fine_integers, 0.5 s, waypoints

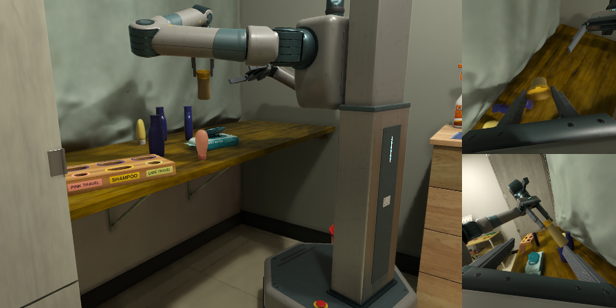R 577 -24 1038, -18 98 -12, 90 11 -43, 128. L 586 190 1047, 46 -33 -83, -58 -81 0, 63. Base. Camera -685 1087 1025, 75 -62 -22, -64 -77 -1
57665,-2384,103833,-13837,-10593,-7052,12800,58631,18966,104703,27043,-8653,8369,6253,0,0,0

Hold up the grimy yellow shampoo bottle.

57758,-2751,103777,-13831,-10600,-7064,12800,58781,18560,104771,27019,-8628,8428,5160,-775,1414,245
